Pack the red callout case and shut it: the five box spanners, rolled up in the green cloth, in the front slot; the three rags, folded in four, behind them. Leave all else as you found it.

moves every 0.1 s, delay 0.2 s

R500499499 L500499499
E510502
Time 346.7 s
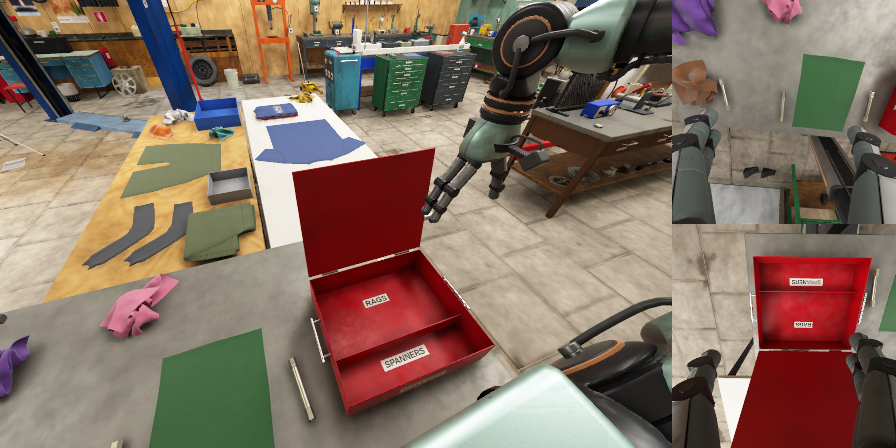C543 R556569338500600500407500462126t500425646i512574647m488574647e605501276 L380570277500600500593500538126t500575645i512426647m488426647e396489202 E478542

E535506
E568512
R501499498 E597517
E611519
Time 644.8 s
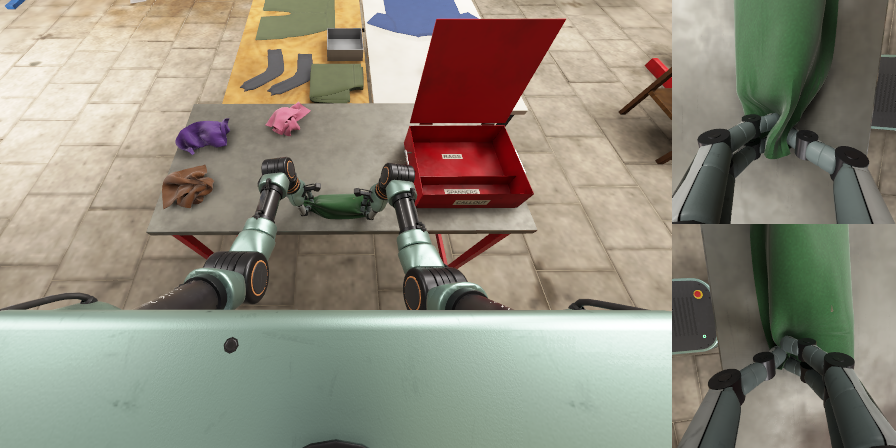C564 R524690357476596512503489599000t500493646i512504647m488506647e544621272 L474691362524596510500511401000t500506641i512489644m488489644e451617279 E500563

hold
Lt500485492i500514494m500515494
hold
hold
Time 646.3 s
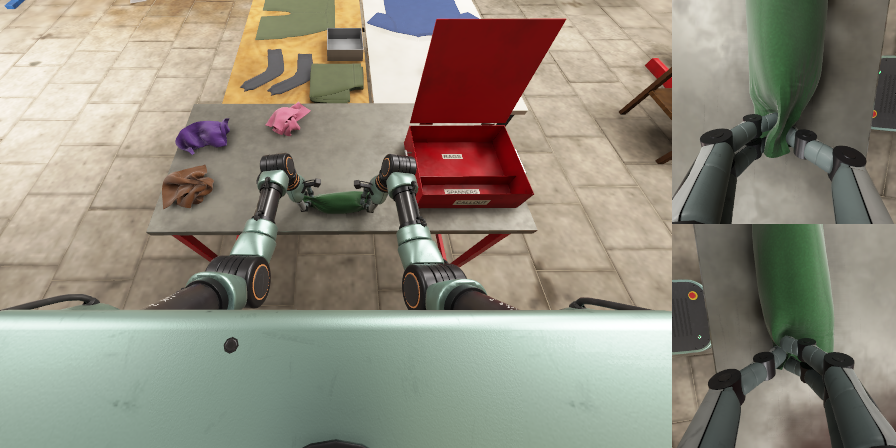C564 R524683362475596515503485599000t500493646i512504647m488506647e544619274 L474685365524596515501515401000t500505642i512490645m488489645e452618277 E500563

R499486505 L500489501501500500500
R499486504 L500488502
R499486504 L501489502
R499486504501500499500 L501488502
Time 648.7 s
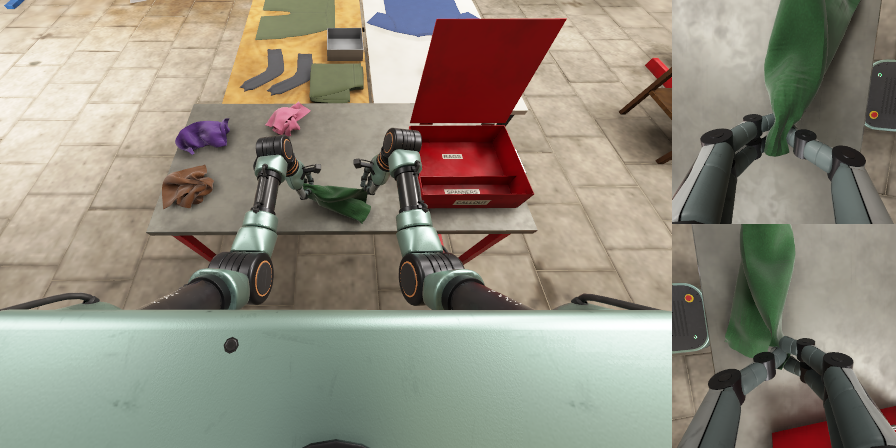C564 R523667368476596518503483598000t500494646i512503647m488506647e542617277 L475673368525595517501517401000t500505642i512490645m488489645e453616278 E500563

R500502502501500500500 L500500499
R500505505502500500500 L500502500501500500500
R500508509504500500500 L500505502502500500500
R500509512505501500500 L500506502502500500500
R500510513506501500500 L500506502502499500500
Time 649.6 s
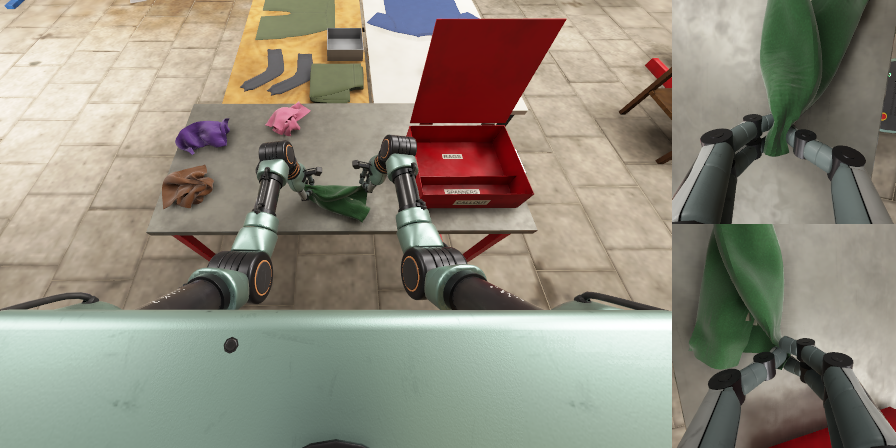C564 R523675377477593529504472596000t500494646i512503647m488506647e543615280 L475678371524595521502521402000t500505642i512490645m488489645e453616279 E500563

R500506513506500500500 L500504504503500500500
R500505512506500500500 L501504504503500500500
R500503511506501500500 L501503504503499500500
R500502511507501500500 L501502504503499500500
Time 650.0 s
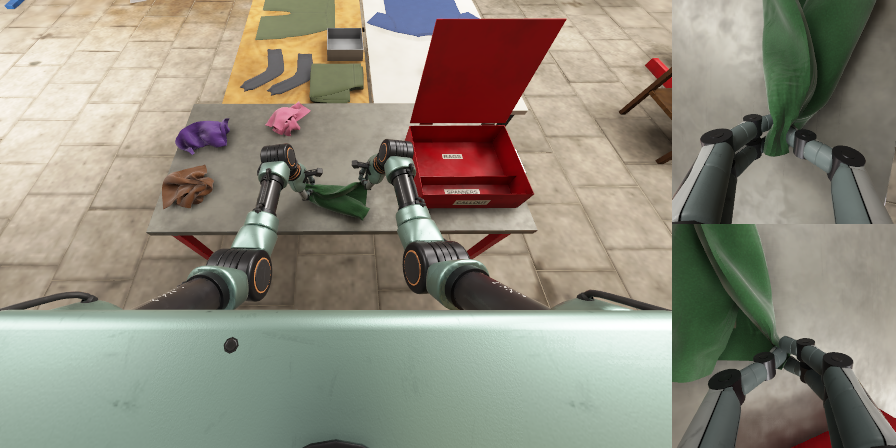C564 R523678383477590536505464593000t500494646i512503647m488506647e544614283 L475681373524594524502524403000t500505642i512490645m488489645e453616280 E500563

R500502512507501500500 L500503504503500500500
R499502511507501500500 L500502505503500500500
R499502512507501501500 L500502506503500500500
R499502512507501501500 L501502507503500500500
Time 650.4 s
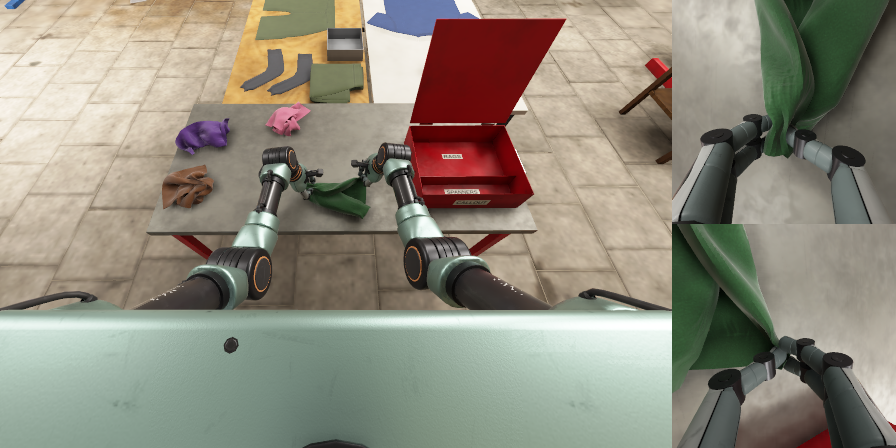C564 R523679389477586545506455589000t500494646i512503647m488506647e544613284 L476682376524593528503528404000t500505642i512490645m488489645e452615281 E500563

R499501512507501500500 L501501507504499500500
R499501511507501500500 L500501507504499500500
R499500510507500500500 L500501506503500500500
R500500509506500500500 L500500507503500500500
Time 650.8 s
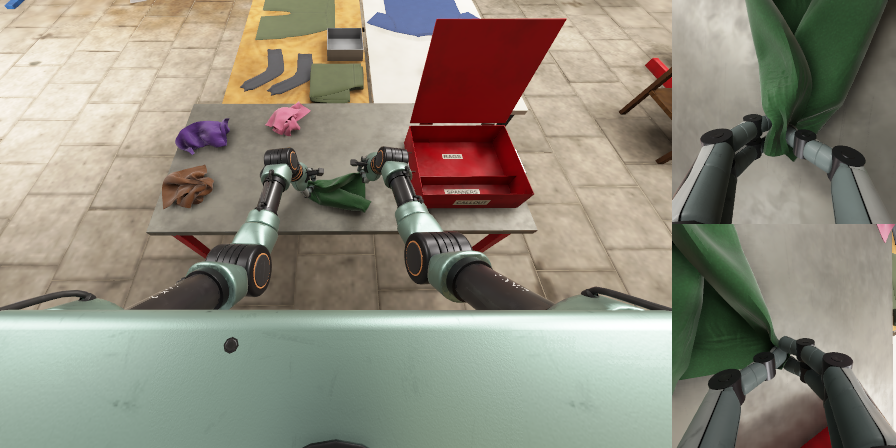C564 R522681395478581554508446584000t500494646i512503647m488506647e544611286 L476683379524591533504533406000t500505642i512490645m488489645e452615282 E500563

R500499508505501500500 L501500506503499500500
R500499505504501500500 L500500504
R500498503503500500500 L500498502502500500500
R500498501 L500498501
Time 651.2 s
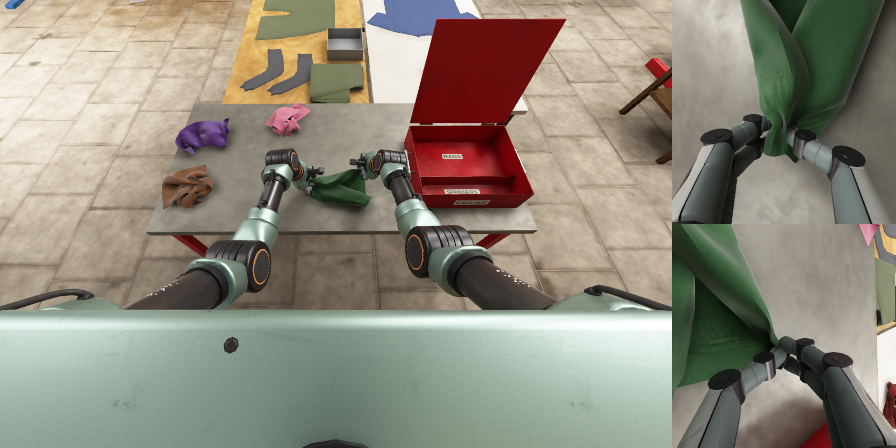C564 R522681399478577560508440580000t500494646i512503647m488506647e545609288 L476684382524590536504536407000t500505642i512490645m488489645e452613283 E500563

hold
R500499499
hold
hold
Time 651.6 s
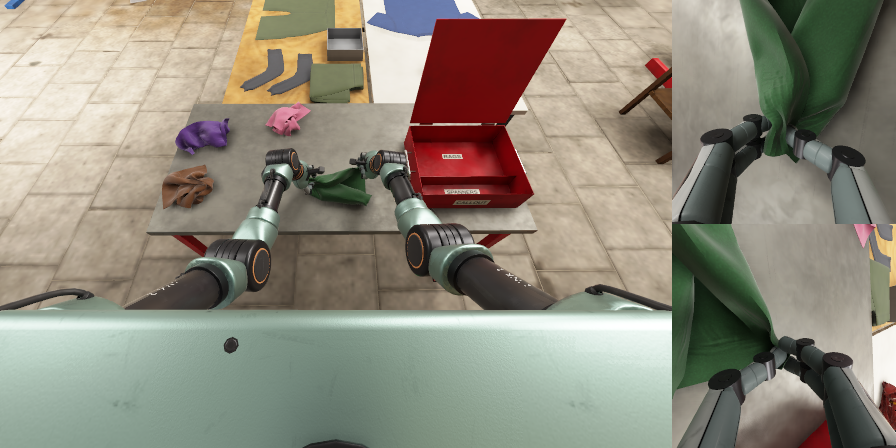C564 R522681400478576561508439579000t500494646i512503647m488506647e545609289 L476684383524590537504537407000t500505642i512490645m488489645e452613284 E500563

hold
R501495496499500500500
R501492494498500500500 L499497498499500500500
R501488492497500500500 L499496498
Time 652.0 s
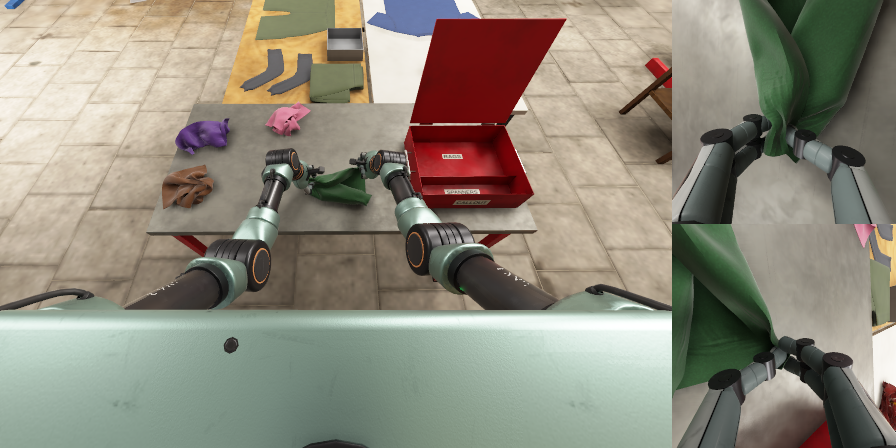C564 R522680399478576561508440579000t500494646i512503647m488506647e545609289 L476684383524590537504537407000t500505642i512490645m488489645e452613284 E500563

R502486490496500500500 L499496499499500500500
R502486488495499500500 L499497498
R502487488495499500500 L499496498499500500500
R502488488495500500500 L499496497498500500500
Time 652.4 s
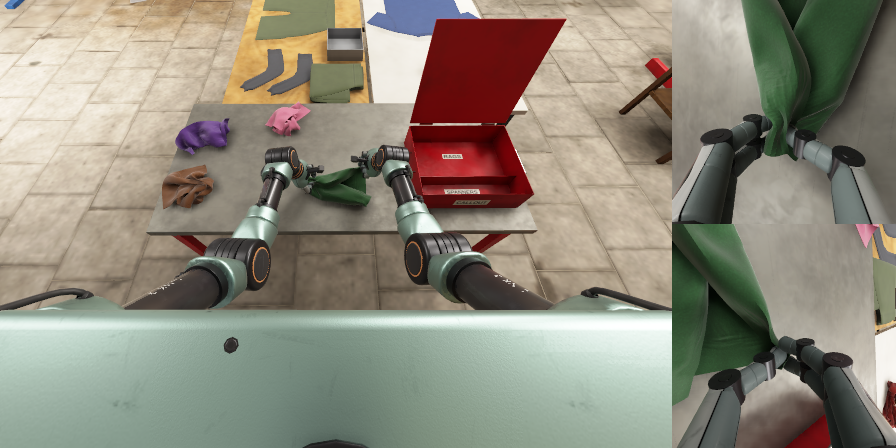C564 R523676396478580556507444583000t500494646i512503647m488506647e544612285 L476683383524590536504536407000t500505642i512490645m488489645e452613284 E500563

R501490488495500500500 L499496498
R501492486494499500500 L499497497499501500500
R501493486493499500500 L499496496498501500500
R501494485493499500500 L499496496497500500500
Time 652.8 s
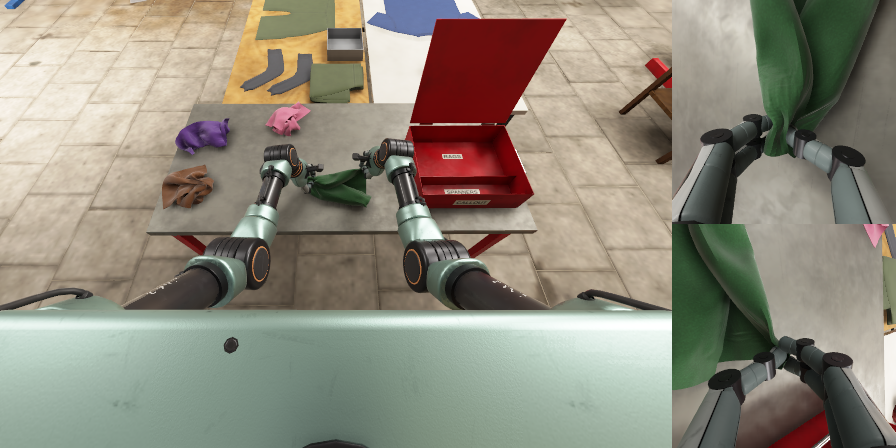C564 R524672390477584549507451587000t500494646i512503647m488506647e544614282 L476682382524591534503534406000t500505642i512490645m488489645e452613284 E500563

R501495484493499500500 L499496496497500500500
R501495484492499500500 L499497495
R501495484492499499500 L499496495498500500500
R501496484492499499500 L500498494497501500500
